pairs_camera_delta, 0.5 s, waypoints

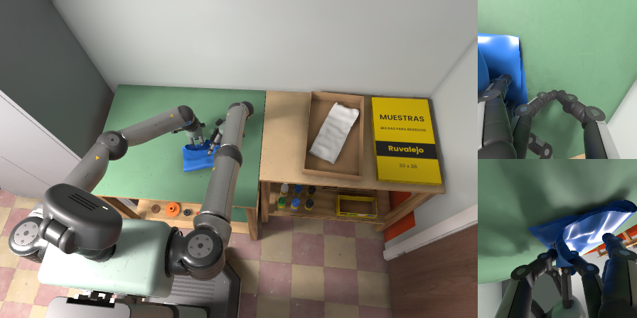R -123 -81 1498, -64 54 55, 10 77 -63, 0, tips 0 -8 146, 23 77 145, 0 9 149, -23 87 141. L -198 -129 1526, 2 10 100, -15 -98 10, 0, tips 0 7 144, 23 -78 145, 0 -5 147, -23 -78 145. Base. Camera 2150, -6 -43 -90

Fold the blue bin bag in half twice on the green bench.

R: position x=+1 y=+6 z=-1 rotation rx=+0.0 ry=+0.1 rz=+0.0 thumb thumb_x=+0 thumb_y=+13 thumb_z=-5 middle middle_x=+0 middle_y=-21 middle_z=-10 ring ring_x=+0 ring_y=+1 ring_z=-1 | L: position x=+0 y=+0 z=+1 rotation rx=+0.2 ry=-0.1 rz=+0.0 thumb thumb_x=+0 thumb_y=-8 thumb_z=-3 index index_x=+0 index_y=+0 index_z=+0 middle middle_x=+0 middle_y=+13 middle_z=-7 ring ring_x=+0 ring_y=+0 ring_z=+0 | base forward=+0 left=+0 turn_left=+0.0
